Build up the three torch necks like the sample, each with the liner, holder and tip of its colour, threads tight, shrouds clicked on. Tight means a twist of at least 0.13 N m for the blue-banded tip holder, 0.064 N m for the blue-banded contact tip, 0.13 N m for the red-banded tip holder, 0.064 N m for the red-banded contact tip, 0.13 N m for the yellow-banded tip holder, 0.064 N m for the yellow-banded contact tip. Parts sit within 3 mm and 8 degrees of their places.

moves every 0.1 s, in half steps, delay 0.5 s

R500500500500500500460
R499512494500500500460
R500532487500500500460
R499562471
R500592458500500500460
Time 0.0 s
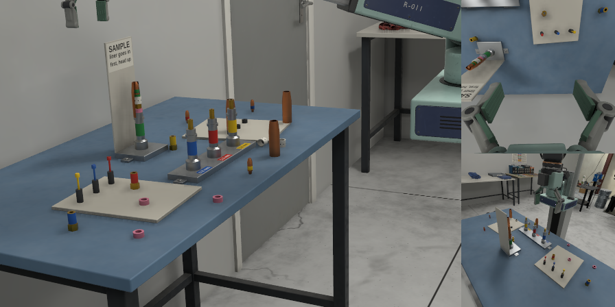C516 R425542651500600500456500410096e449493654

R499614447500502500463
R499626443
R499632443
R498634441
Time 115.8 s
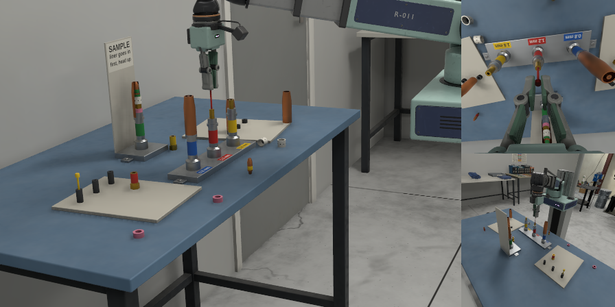C516 R487584680500600500447500415008e511532680

hold
hold
hold
R500502500500500500513
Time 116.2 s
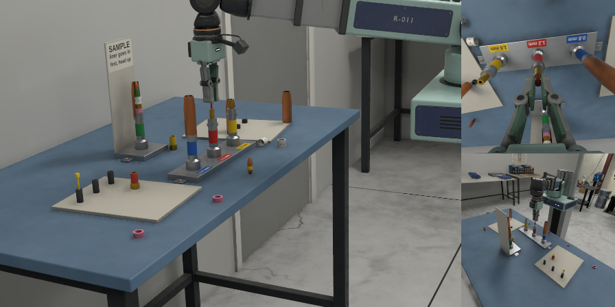C516 R487593680500600500447500415008e512539680

hold
hold
hold
hold
hold
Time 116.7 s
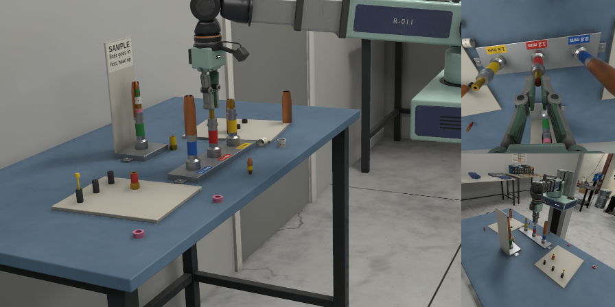C516 R487594680500600500447500415008e512540680

R500488500
R503476496
R509464482
R518460460500500500514
R531470427
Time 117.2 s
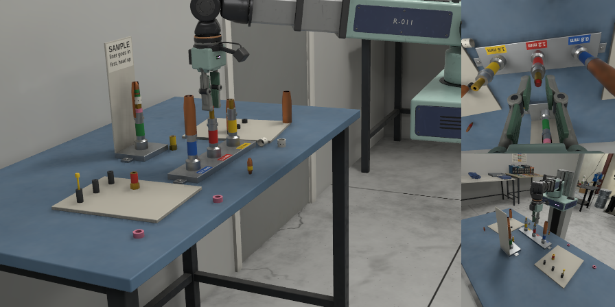C516 R487594680500600500447500415022e512540680

R542484399
R546500380
R544512372
R538520368
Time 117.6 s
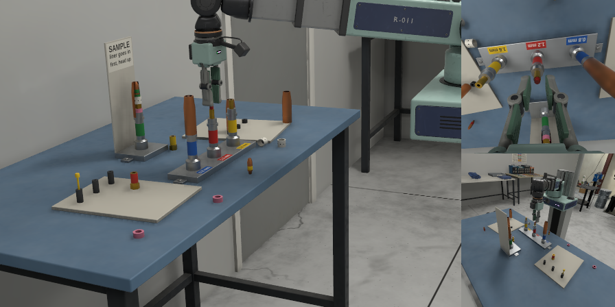C516 R488590678500600500447500415022e513536678

R531526367
R521530365500498500500
R509534364
R499536365
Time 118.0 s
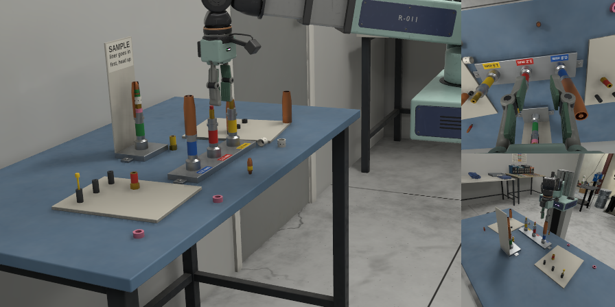C516 R495588660500600500447500415036e519535663

R488538366497498499500
R475538367
R464538371497498499500
R450538375
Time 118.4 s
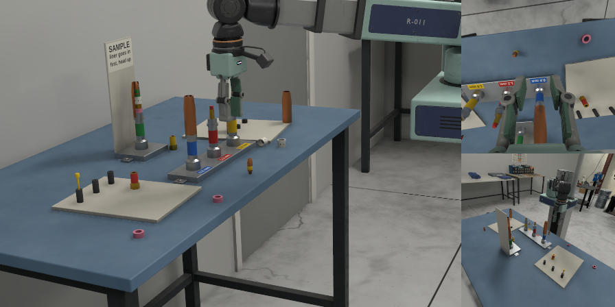C516 R499593638500600501448501415036e523539645

R441538380500498500500
R431536385
R420536390498498501500
R412534396498498501500
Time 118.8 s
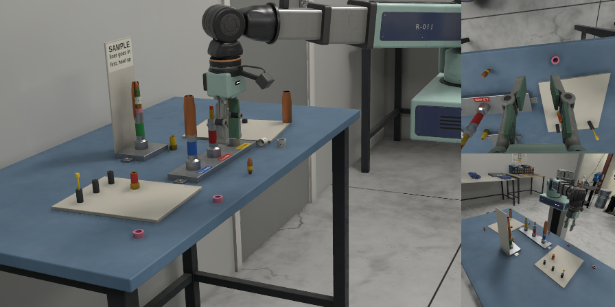C516 R496599616500600500449500414036e518544626

R405534402
R400534409
R395536418
R397538426
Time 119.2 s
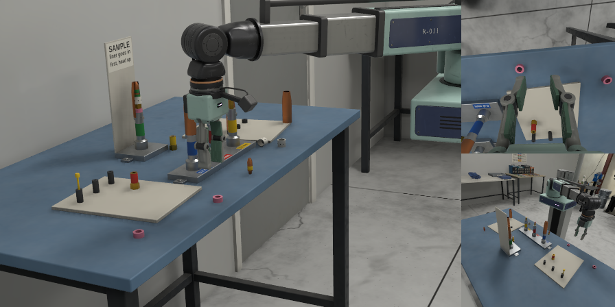C516 R485605597500600501449501414036e507549608

R404542436500498500500
R425542452
R449540469
R474526484
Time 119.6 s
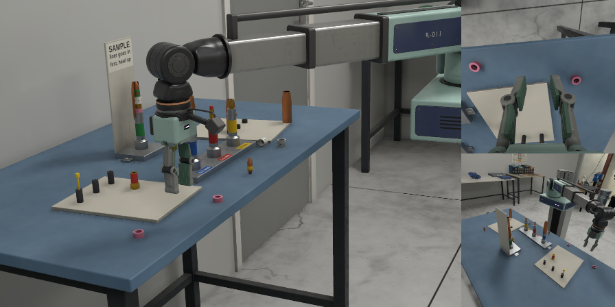C516 R469611582500600500450500413036e491554594

hold
hold
hold
hold
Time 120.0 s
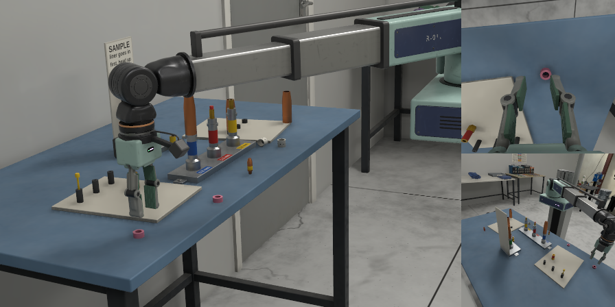C516 R456618573500600501451501413036e477560585

R498516501
R498530501
R498538501
R500532500
R500524500
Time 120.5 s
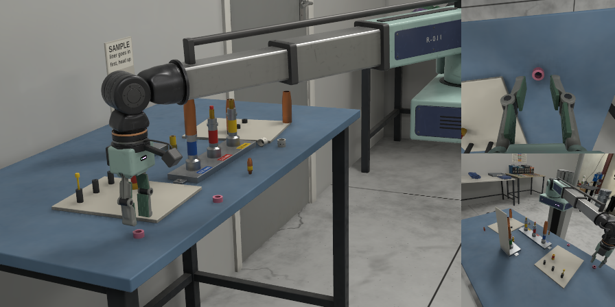C516 R454619572500600500451500413036e476562584

R500518500
R500512500
hold
hold
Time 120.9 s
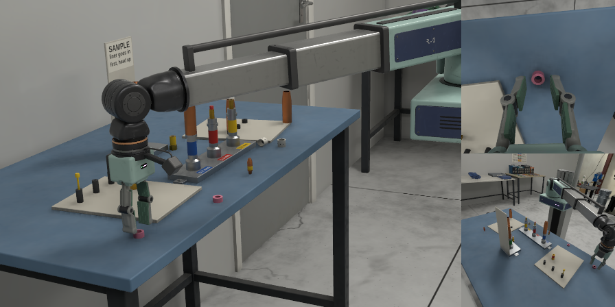C516 R454624572500600500451500413036e475566584

R500502500500500500475
hold
R500500500
hold
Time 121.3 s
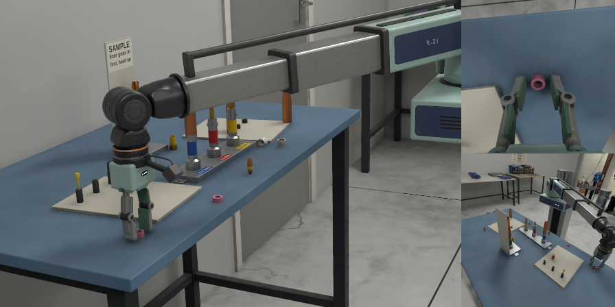C516 R454627572500600500451500413036e476568584

hold
hold
hold
hold
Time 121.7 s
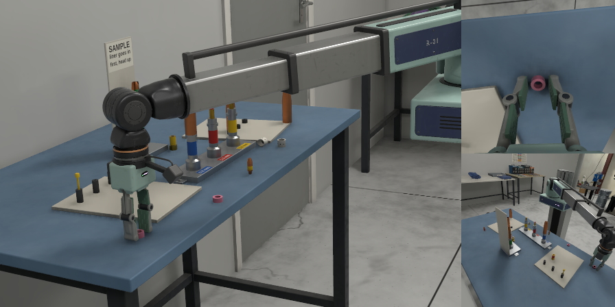C516 R454627572500600500451500413020e476568584

R500484500
R504466503
R521448512
R544442525
R570444544
R591448558
R602454573
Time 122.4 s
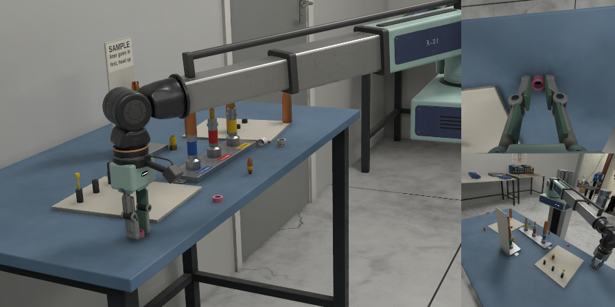C516 R454626572500600500451500413020e476566584

R604458581
R603462588
R597464593
R588462599
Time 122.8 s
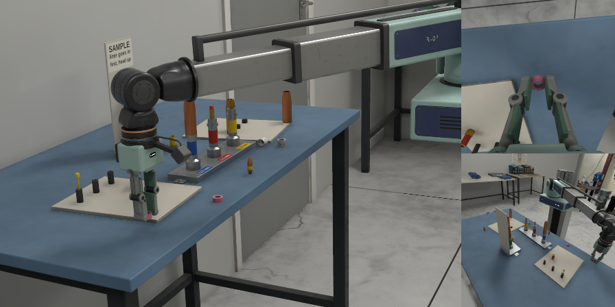C516 R463616578500600500451500413020e485558590

R583460606
R574460611
R565460615
R552458621
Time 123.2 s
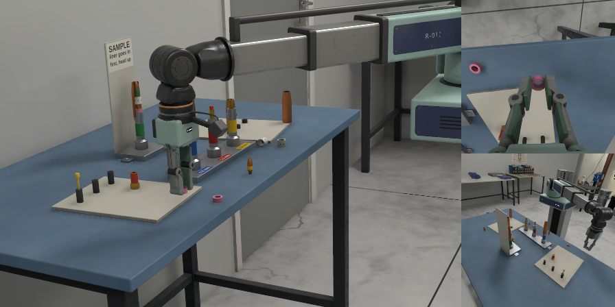C516 R478610590500600500451500413020e502553604

R542458627
R530458630500498500500
R520460633
R507460632
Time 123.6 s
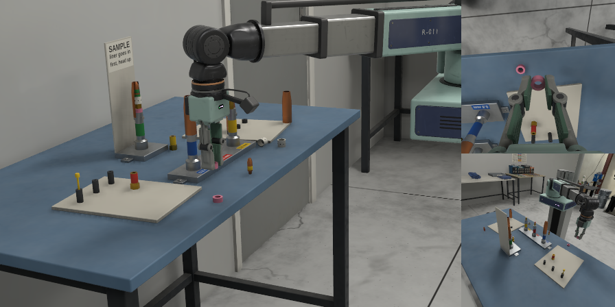C516 R493602610500600500451500413020e516547620

R496460633
R485464634
R476468634
R466472632
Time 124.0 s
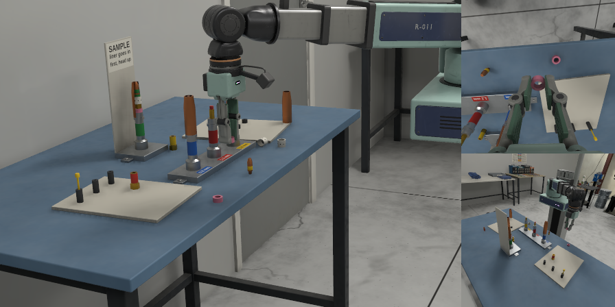C516 R498596628500600499451500413020e522541639

R459478631
R455490622
R454500611
R463516585
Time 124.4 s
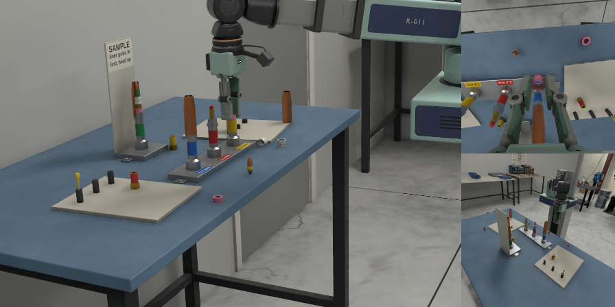C516 R498590650500600499452499412020e521536658

R474524557
R485522529
hold
hold
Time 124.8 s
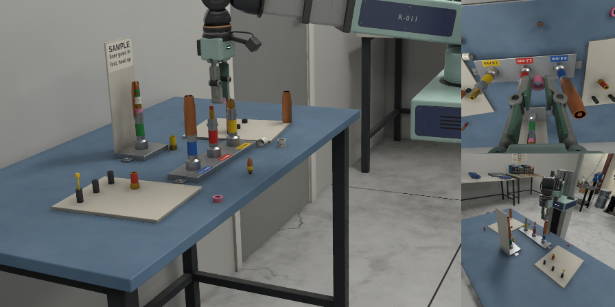C516 R491587671500600499452499413020e515534674

hold
hold
R500506500
R500512500
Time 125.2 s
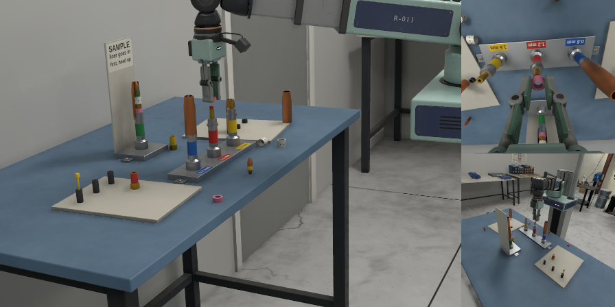C516 R487590680500600500452500412020e512537680

R500516500
R500518500
R500518500
R500518500
hold
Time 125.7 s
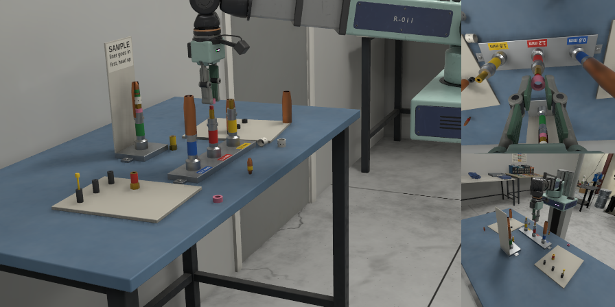C516 R487591680500600500452500412020e512538680

hold
hold
hold
R500516500
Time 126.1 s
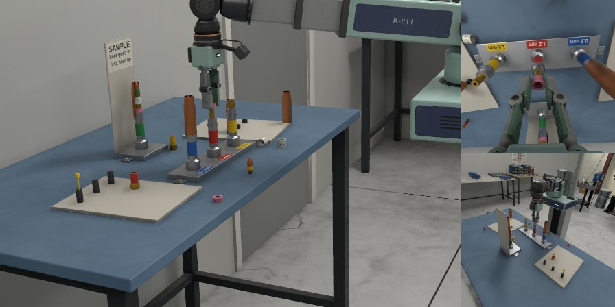C516 R487594680500600500452500413020e512540680

R500528500
R500532500
R500522500
R500512500
hold
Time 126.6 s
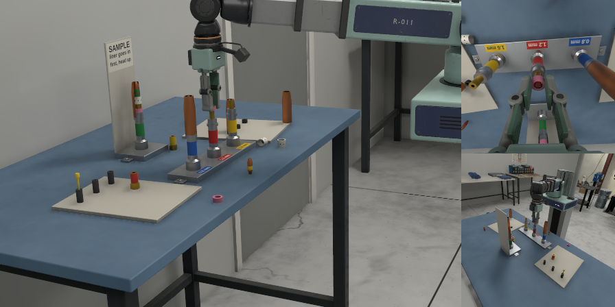C516 R487595680500600500452500413020e512541680

hold
hold
R500500500500500500513
hold
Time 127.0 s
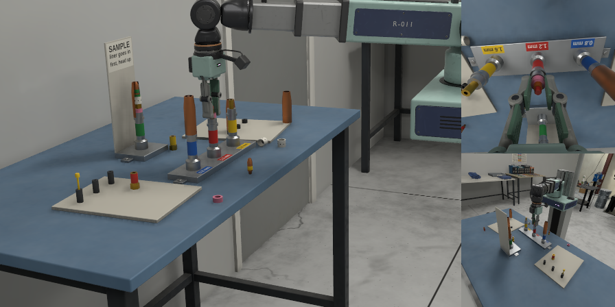C516 R487599680500600500452500413020e512545680

hold
hold
hold
hold
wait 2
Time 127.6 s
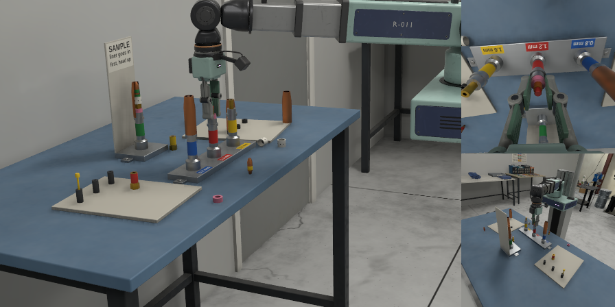C516 R487599680500600500452500413033e512545680

R500490500
R500476500
R500458500
R497446499500498500500
R483436497500492500500
R461436492500482500497
R426450480500466500500
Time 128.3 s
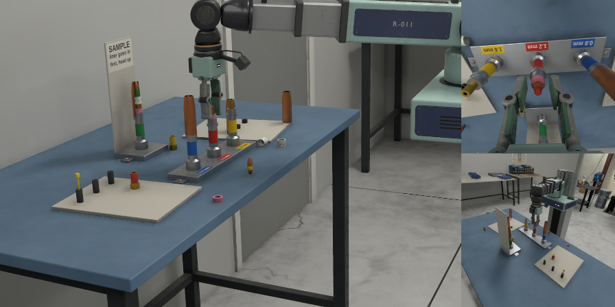C516 R487598680500600500452500413033e512543680

R395470467500448500500
R378496450500426500500
R375514436500408500500
R389526423500392500500
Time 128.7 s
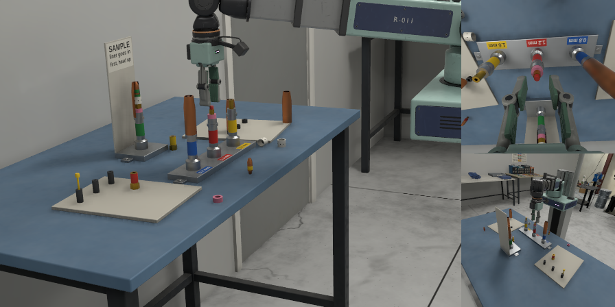C516 R483587680500600500457500410033e509535680

R402534414500384500500
R417540403500378500500
R429546395500378500500
R442554386500386500500
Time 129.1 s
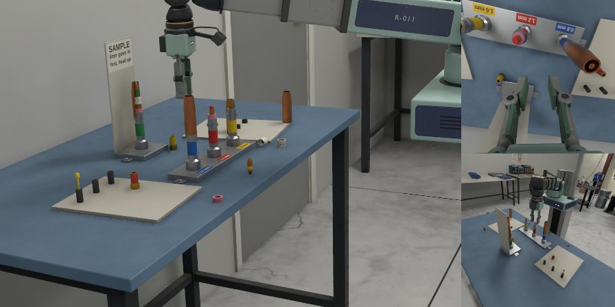C516 R467586673500600500490500400030e491533674

R456560381498398501500
R470570388498420501500
R480576401498440501500
R490572429500460500500
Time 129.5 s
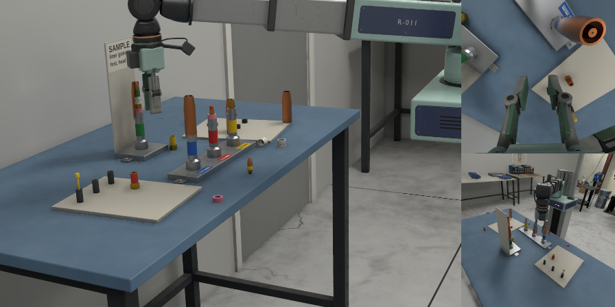C516 R452592658501600500554500416030e476538661

R494562456500474500500
R498540479
R500520491498494501500
R501506497
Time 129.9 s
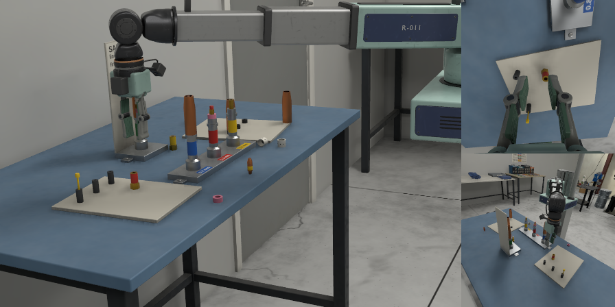C516 R445604638500600500590500455030e470547644

hold
hold
R498516501
R500530500
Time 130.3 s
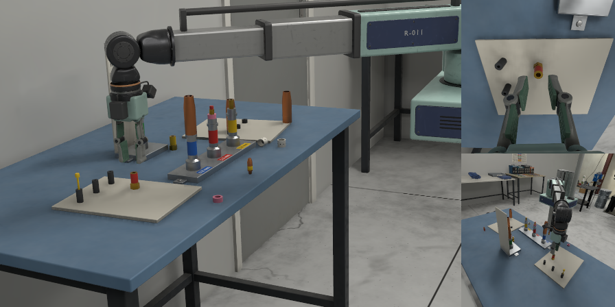C516 R445611634501600500593500463030e469554639

R500538500
R500536500
R500534500
R500530500
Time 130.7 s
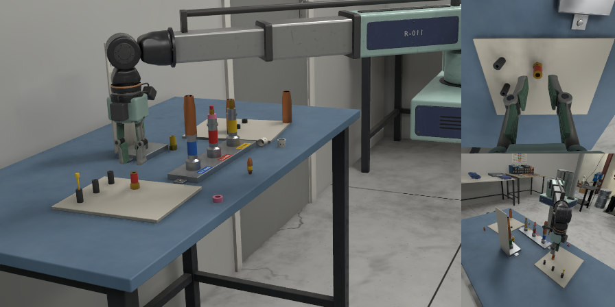C516 R445611634500600500593500463030e469555640

R500526500
R500520500
R500514500
hold
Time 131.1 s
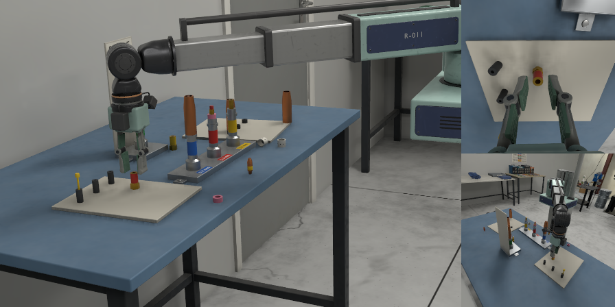C516 R445617634500600500593500463030e469560640

hold
R500500500500500500478
hold
hold
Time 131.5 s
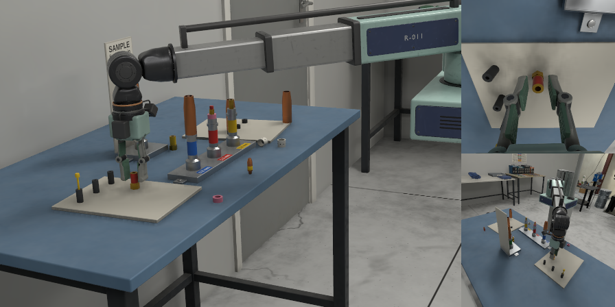C516 R445621634500600500593500463030e469563640

hold
hold
hold
hold
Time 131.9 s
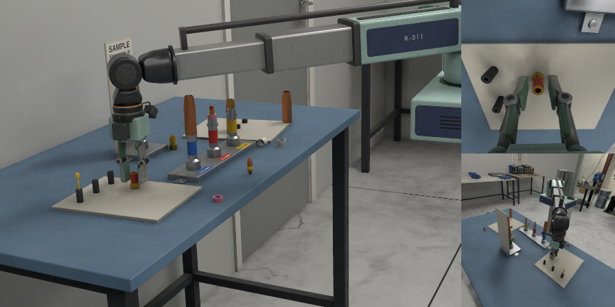C516 R445621634500600500593500463025e469564640

hold
R500484500
R500466504500498500500
R502442521500490500500
R505428547500478500500
R514424578500460500500
R522428605500444500500
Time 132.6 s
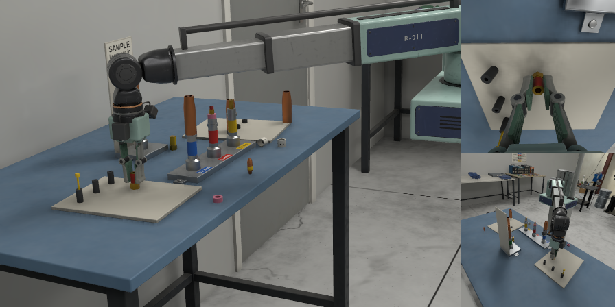C516 R445621634500600500593500463015e469563640

R535432617500422500500
R545432620500406500500
R559434612501390502500
R569434600501380502500
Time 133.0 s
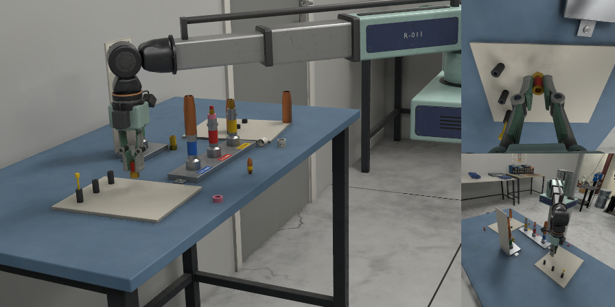C516 R445612638500600500595500470015e470554645

R581434589503376501500
R591434582502378499500
R604434572502388499500
R612438561500402500500
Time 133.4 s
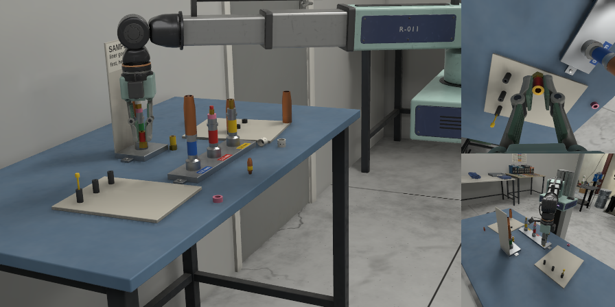C516 R451601657500600499599500514015e477544662

R614456547500424500500
R606478535502444499500
R579506521502464499500
R550526511501476497500
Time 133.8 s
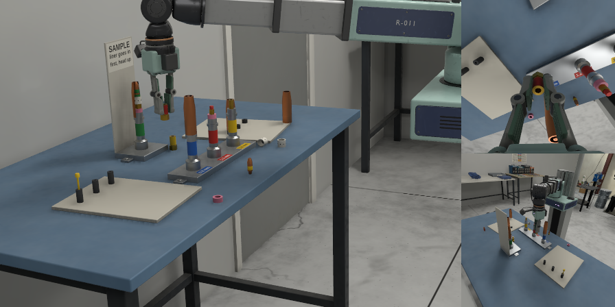C516 R464590672500600500568500573015e491535674

R525528506
hold
hold
hold
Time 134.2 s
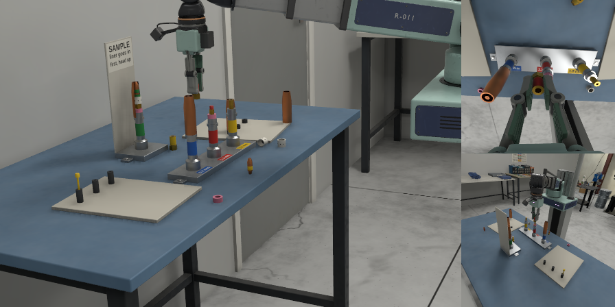C516 R482583679499600500531500595015e509531680

hold
R500506500
R500512500
R499516498
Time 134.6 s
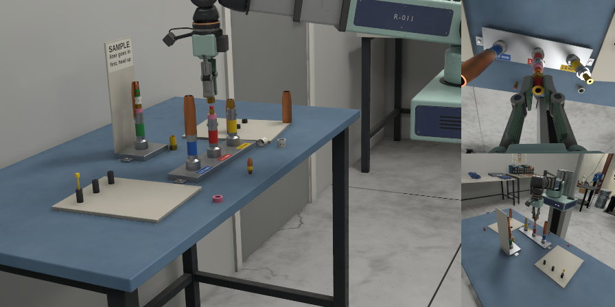C516 R487587680500600500524500597015e511534680

R499518498
R500518500
R500516500
R500512500
R500506500
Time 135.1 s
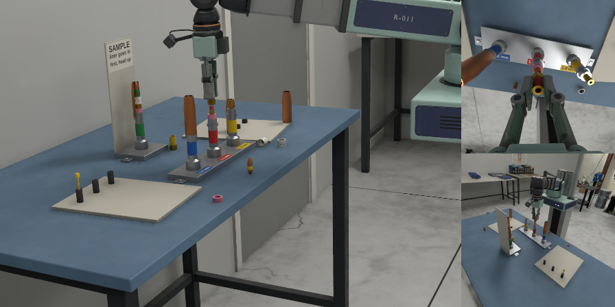C516 R487589680500600500524500597015e511535680

hold
hold
R500502500
R500504500
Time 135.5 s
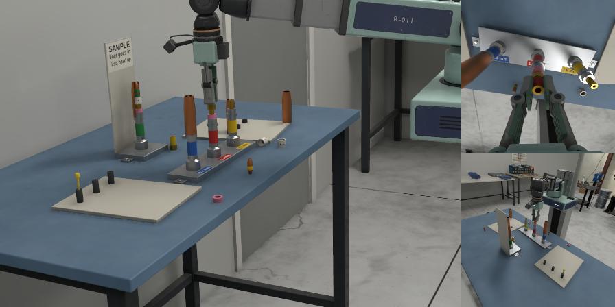C516 R487591680500600500524500597015e511538680

R500508500
R500510500
R500508500
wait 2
R500504500500546500500
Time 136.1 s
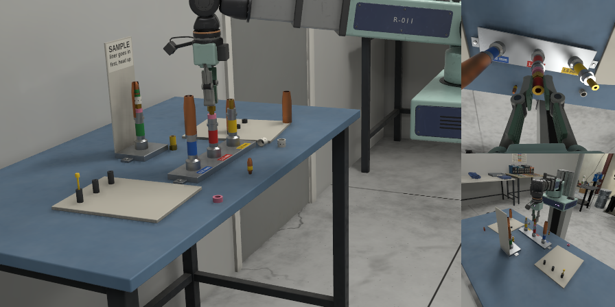C516 R487592680500600500524500597015e511538680

R500504500500592500500
R500504500501628502500
R500504500501642502500
R500504500500646500500
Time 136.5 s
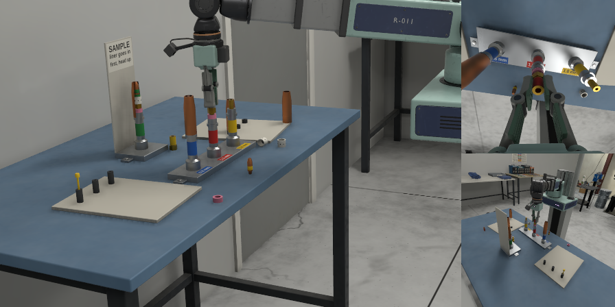C516 R487593680500600500525500597015e511539680

R500504500500648500500
R500502500500648500500
R500502500500648500500
R500502500500648500500
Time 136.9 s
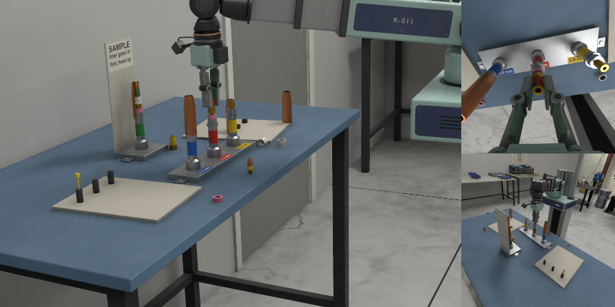C516 R487593680500600500580500559015e512539680

R500502500500648500500
R500502500500646500500
R500502500500646500500
R500502500500646500500
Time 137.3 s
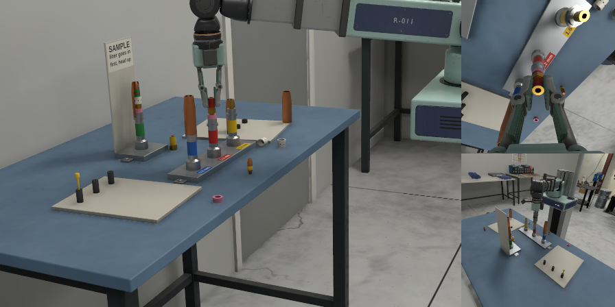C516 R487593680500600500600500491015e511539680

R500502500500648500500
R500502500500648500500
R500502500500648500500
R500502500500646500500
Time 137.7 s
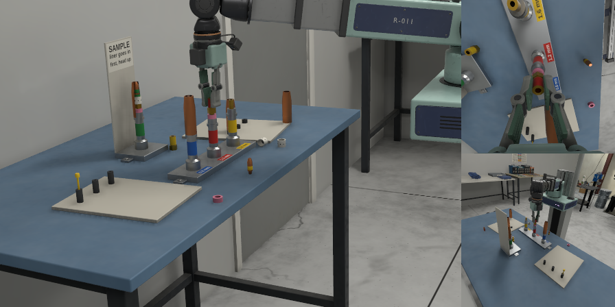C516 R487593680500600500561500420015e511539680

R500502500500646500500
R500502500500646500500
R500502500500648500500
R500502500500648500500
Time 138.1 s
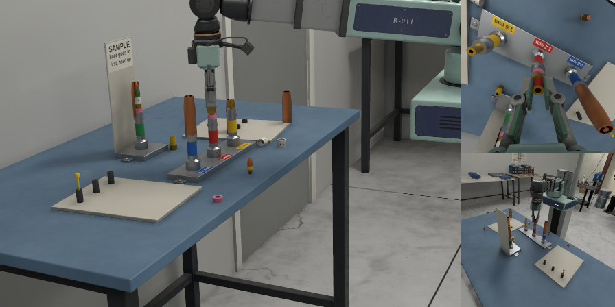C516 R487593680500600500482500402015e512539680

R500502500500646500500
R500502500500646500500
R500502500500646500500
R500502500500648500500
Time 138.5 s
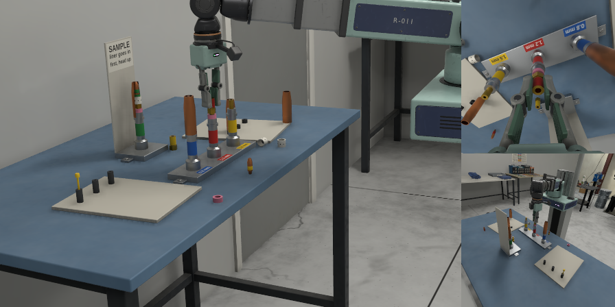C516 R487593680500600500415500447015e512539680

R500502500500648500500
R500502500500646500500
R500502500500638500500
R500502500500600500500
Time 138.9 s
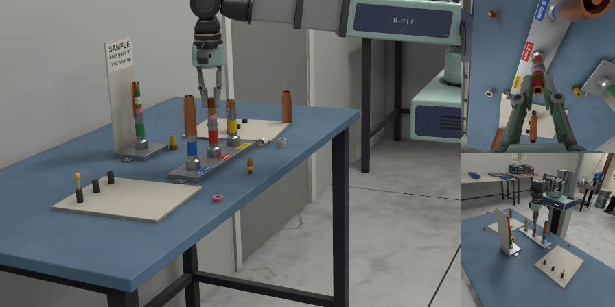C516 R487593680500600500404500527015e512539680

R500502500500558500500
hold
hold
hold
